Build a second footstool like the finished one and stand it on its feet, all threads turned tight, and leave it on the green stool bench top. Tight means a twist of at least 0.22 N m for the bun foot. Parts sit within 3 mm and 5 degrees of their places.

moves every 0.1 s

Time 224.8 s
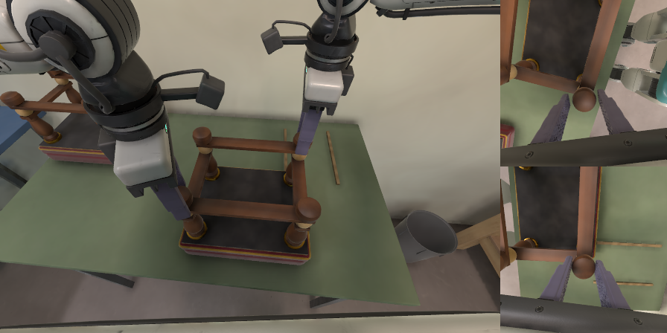C552 R526583326499600500519500598042e591505288 L468583291500600500532500405052e393521283

hold
R500499501500497500500 L500500499500498500500
R499500501500486500500 L500500500500486500500
R499500500500472500500 L500500500500472500500e500493498
R500500500500458500500 L500500500500458500500
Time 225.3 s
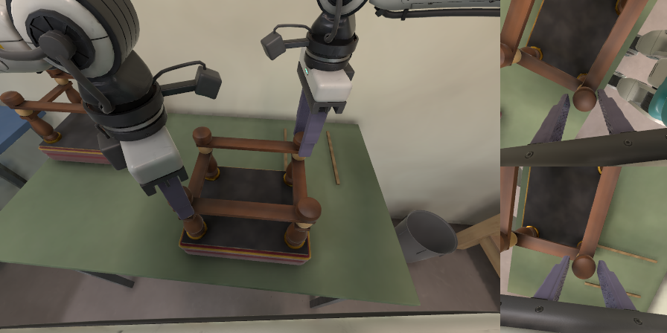C552 R526583326500600500489500599052e591506289 L468583291500600500558500419052e393520283

R501500500501447500500 L501499500500447500500
R500500500501443500500e502507502 L500500500500442500500e501490497
R500500500500442500500 L500500500500441500500
R500500500500441500500 L500500499500441500500
R500500500500441500500 L500500500500441500500e500489497
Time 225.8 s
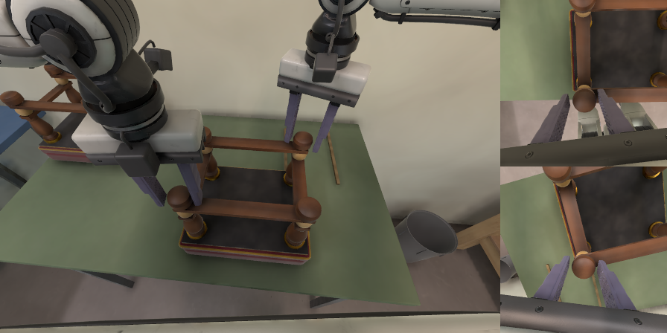C552 R526582326500600500407500536052e593511290 L468583291500600500599500514052e393515281

R500500500500442500500 L500500500500441500500
R500500500500442500500 L500500500500441500500
R500501500501442500500 L500500500500441499500e500489495
R500500500500442500500 L500500500500441499500
R500500500500442500500e500504501 L500499500500441500500
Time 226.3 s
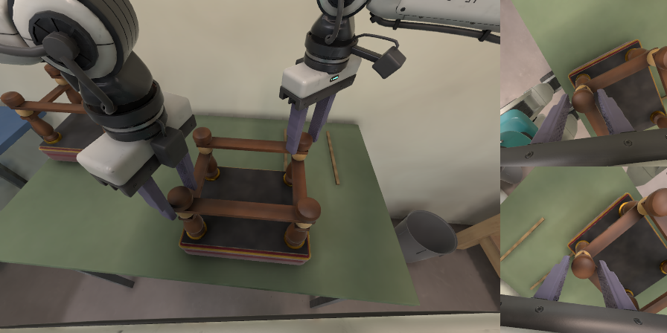C552 R526583326500600500425500433052e593516291 L468583291500600500530500595052e394509279

R500500500500441500500 L500500500500441500500
R500500500500441500500 L500500500500440500500e502487495
R500500500500442500500 L500500500500441500500
R500500500500442500500 L500500500500441500500
R500500500500442500500 L500500500500441500500e504486494
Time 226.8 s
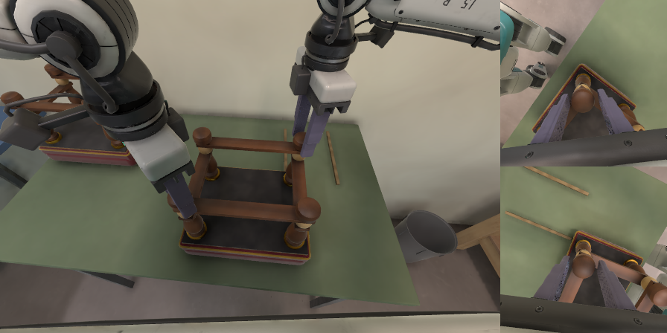C552 R526583326500600500526500404052e593519292 L467583291500600500427500569052e395503277

R500500500500442500500 L500500500500441500500
R500500500500441500500 L501499500500441500500
R500500500500441500500e500503501 L500500500500441500500e505485493
R500500500500442500500 L500500500500441500500
R500500500500442500500 L500500500500441500500
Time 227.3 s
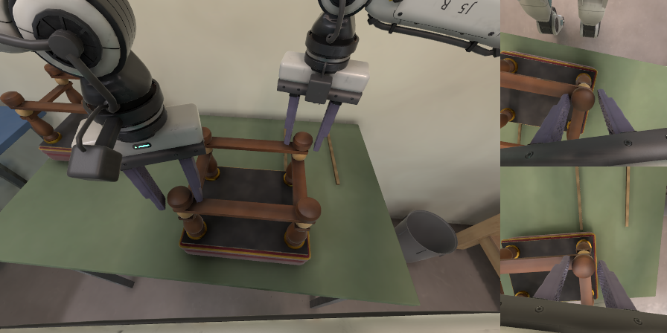C552 R526583326500600500598500480052e594522293 L468583291501600500407500465052e397495273

R500500500500442500500 L500500500500441500500
R500500500500442500500 L500500500500441501500e510482491
R500500500500443500500e500501500 L500500499500443501500
R500500500501452500500 L500499500500452500500
R500500500501465500500 L499500500500464500500
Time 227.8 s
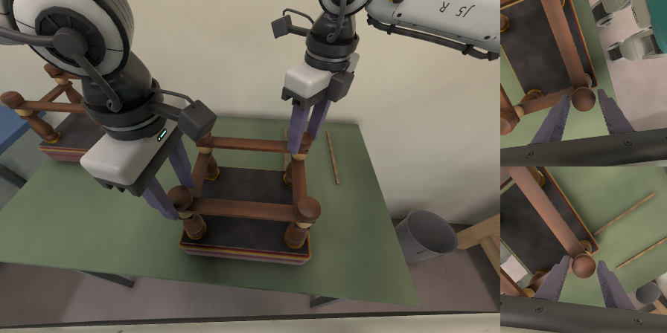C552 R526583326500600500570500571052e594524293 L468583291500600500480500402052e402486269

R500500500500481499500 L500500500500480500500
L500500500
R500500500500499500500
hold
hold
R500500500500500500460 L500500500500500500460
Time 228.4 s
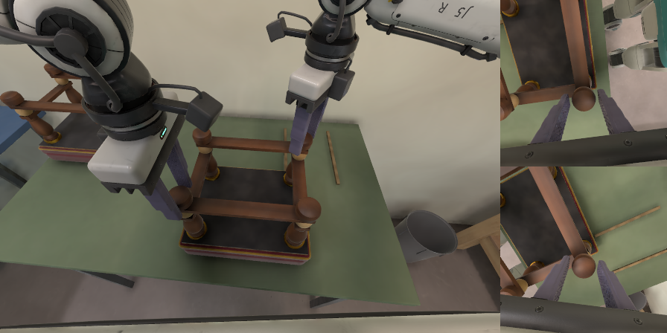C552 R526582326500600500562500578052e593524293 L467583291500600500491500400052e403485268

R500500500500500500460 L500500500500500500460
R500500500500500500460 L500500500500500500460
L500500500500500500460
L500500501500500500490
R500500500500500500490 L500500501500500500490
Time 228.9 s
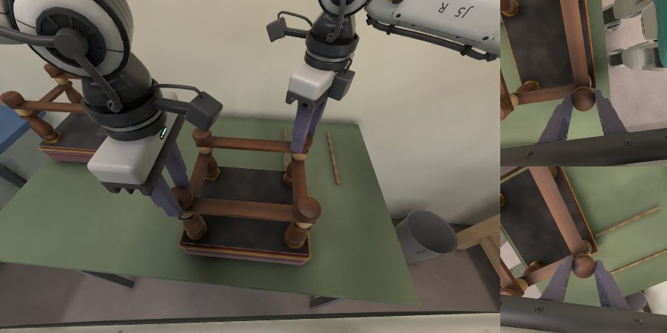C552 R526582326500600500562500579041e594524293 L467583291500600500491500400040e403485268

R500500500500503500490 L500500501500503500490
R500500500500514500490 L500500501500514500500
R500500500500527500500 L500500501500528500500
R500501500500542500500 L500500501500542500500
R500501500500553500500 L500500500500553500500
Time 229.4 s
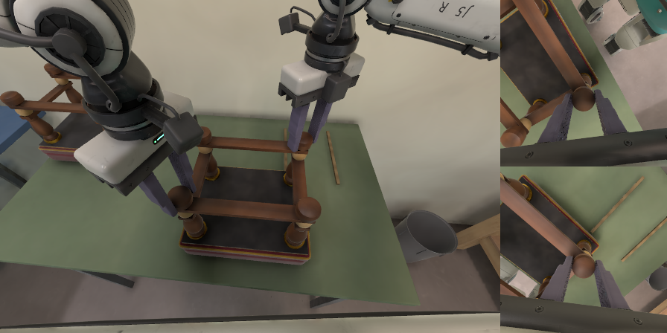C552 R526582326500600500592500539041e594524293 L468583291500600500444500417040e400489270

R500501500500557500500e500494499 L500500500500558500500e492515508
R500501500500558500500 L500500500500559500500
R500501500500559500500 L500500500500559500500
R500501500500559500500 L500500499500559500500e494514506
R500501500500558500500 L499500499500559500500
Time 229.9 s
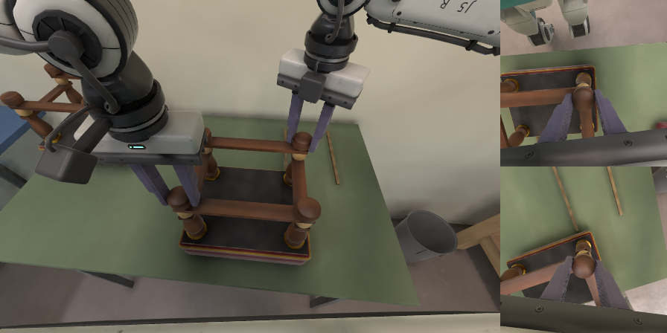C552 R526583326500600500577500436041e593522293 L468583292500600501401500514040e397497275

R500501500500558500500e501493498 L499500499499559500500
R500501500500559500500 L498500499499559500500
R500501500500559500500 L498500499500559500500e496512504
R500501500500559500500 L498500500500559500500
R500501500500558500500 L497500500500560501500
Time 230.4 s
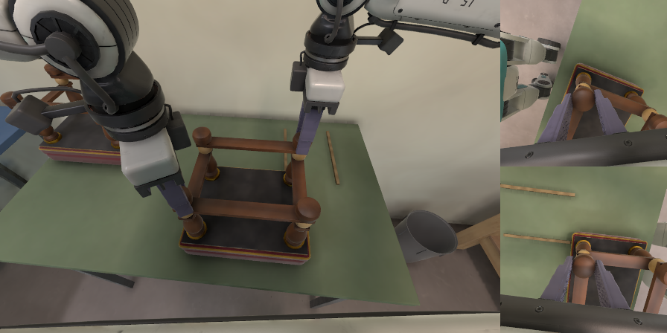C552 R526583326500600500488500401041e593518292 L468583291501600500459500591040e394505278

R500501500500558500500e501492497 L497500500500560501500e498510504
R500501499500559500500 L497500500500559501500
R500501499500559500500 L497500501500559501500
R500501499500558500500 L497500501500559501500e498510503
R500501499500558500500 L497500502500559500500
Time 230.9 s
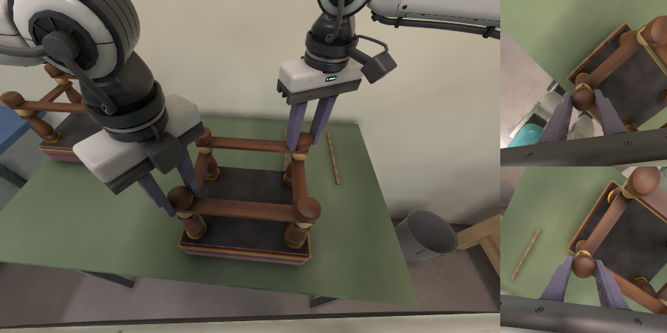C552 R526583326500600501403500477041e593515291 L468583291500600499572500569040e393511280

R500501499499558500500e498491498 L497500502501559501500
R500501499499558500500 L498500502501559501500
R500501499500559500500 L498500503501559500500e499507502
R500501499500559500500 L498500503500559500500
R499501499499558500500 L499500503501559500500
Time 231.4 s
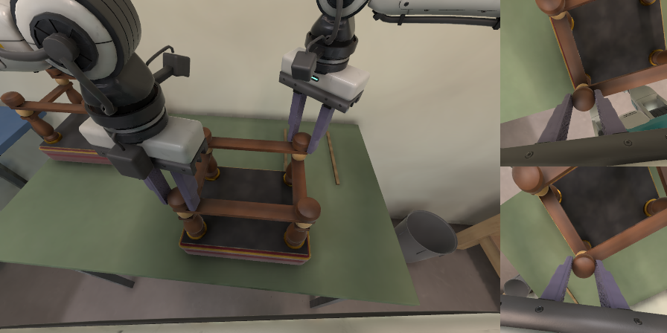C552 R526583326500600500436500577041e592510290 L468583291500600499594500465040e393517282

R499501499500558500500 L499500503501559500500e500508502
R499501499500557500500 L499500502501557500500
R499501499499547500500 L500500502501547500500
R499501500500535500500e498492497 L500500502500535500500
R499501500500520501500 L500500502500520500500
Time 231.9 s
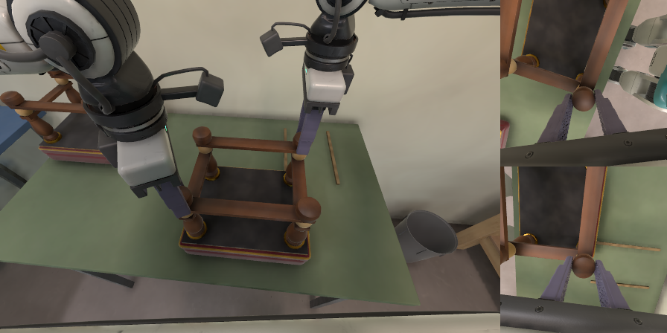C552 R526583326500600500516500599041e591506289 L467583291500600500535500406040e393521283

hold
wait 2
R500500500500499500512 L500500501500500500512
hold
hold
R499500500
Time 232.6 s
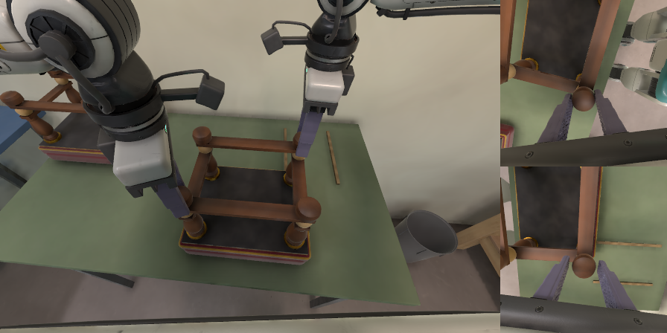C552 R526583326500600500518500598053e591505288 L467583291500600500532500405040e393521283

hold
hold
R500500500500493500500 L501500500500492500500
R500500500500480500500 L501500500500479500500e500494499
R501500500500465500500 L500500500500465500500
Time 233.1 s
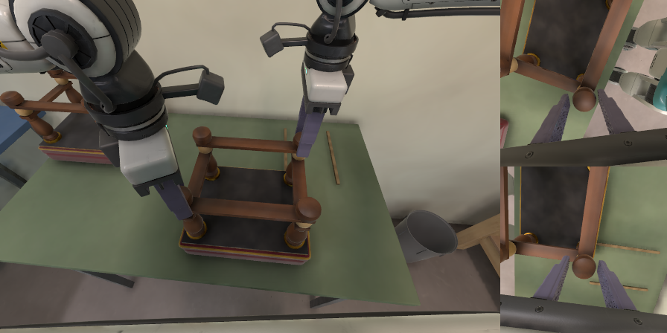C552 R526583326500600500504500600052e591506289 L468583291500600500545500411052e393520283

R501500500500452500500 L500500500501451500500
R500500500500444500500 L500500500500443500500e499491497
R500501500500442500500 L500500500500441500500
R500500500500442500500 L500500500500441500500
R500500500500442500500 L500500499500441500500e500489496
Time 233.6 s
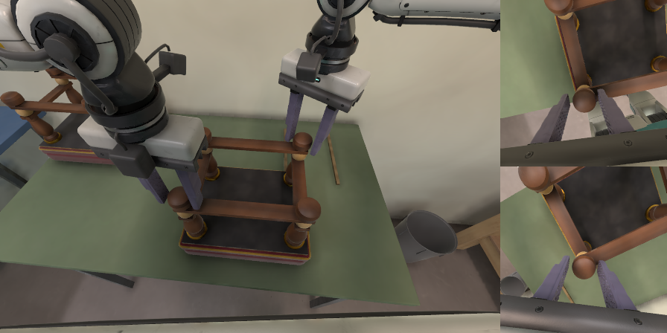C552 R526583326500600500424500565052e593512290 L468583291500600500598500482052e393516282

R499500500500441500500e500506502 L500500500500441500500
R500500500501441500500 L500500500500441500500
R500500501501442500500 L500500500500441499500
R500501500500442500500 L500500500500441500500e500489496
R500500500500442500500 L500500500500441500500
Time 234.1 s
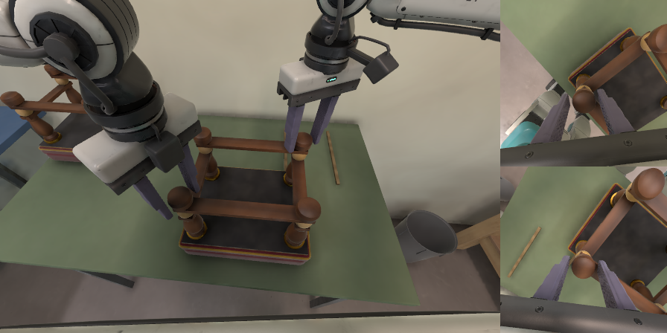C552 R526583326500600500413500451052e593516291 L467583291500600500550500587052e394510280

R500500500500441500500 L501500500500441500500
R500500500500441500500e500504501 L500500500500441500500e502488495
R500500500500442500500 L500499500500441500500
R500500500500442500500 L500499500501441500500
R500500500500442500500 L500500500500441500500e503488495
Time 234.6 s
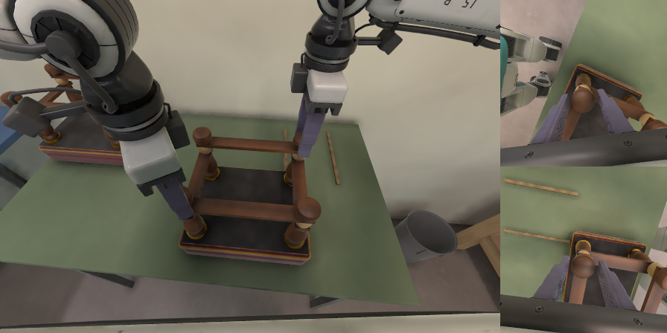C552 R526583326500600500505500400052e594519292 L468583291500600500444500583052e395504277

R500500500500442500500 L500500500500441500500
R500500500500441500500 L500500500500441500500
R500500500500441500500 L500500500500441500500e505485494
R500500500500442500500 L500500500500441500500
R500500500500442500500e501503500 L500500500500441500500
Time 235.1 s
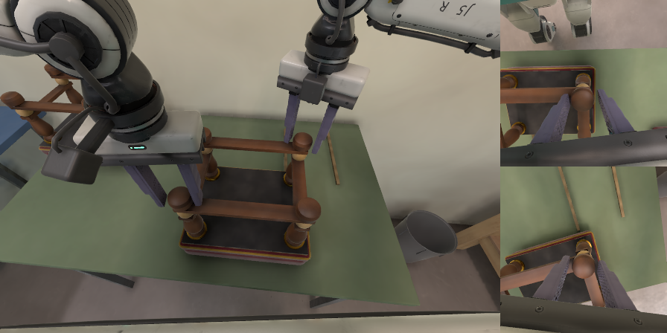C552 R526583326500600500586500450052e594523293 L468583291500600500400500497052e397497274

R500500500500441500500 L500500500500441500500
R500500500500441500500 L500500500500441500500e509482491
R500500500501442499500 L500500500500441500500
R500500500501448500500 L500500500500447500500
R500500500500458500500 L500500500500458500500
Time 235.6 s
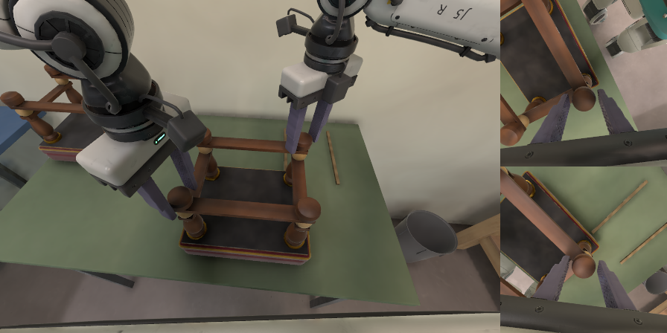C552 R526583326500600500584500554052e593525293 L468583291500600500458501409052e401488270

R500501500500473500500 L500500500500473501500
R500500500500488500500 L500500500500488500500
L500499500500497500500
hold
hold
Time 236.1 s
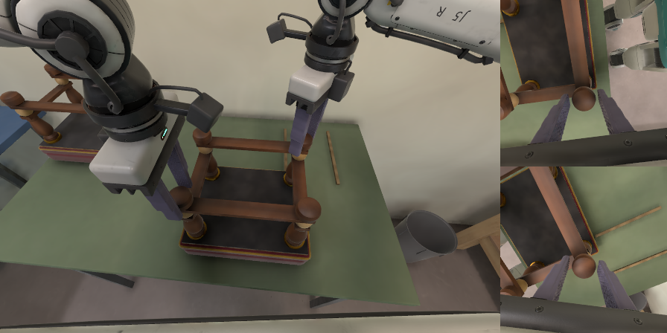C552 R526583326500600500562500579052e594526293 L468583291500600500491500400052e402486269

R500500500500500500460 L500500500500500500460
R500500500500500500460 L500500500500500500460
R500500500500500500460 L500500500500500500460
R500500500500500500460
R500500500500500500490 L500500501500500500490
R500500500500500500490 L500500501500500500490
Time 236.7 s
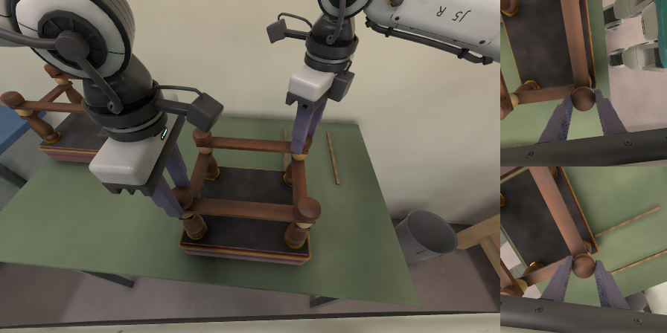C552 R526583326500600500562500579041e594526293 L467583291500600500491500400040e402486269

R500500500500507500490e500494499 L500500501500508500490
R500500500500520500500 L500500501500521500500
R500500500500535500500 L500500501500535500500
R500500500500548500500 L500500500500549500500
R500500500500556500500 L500500500500557500500e492515507
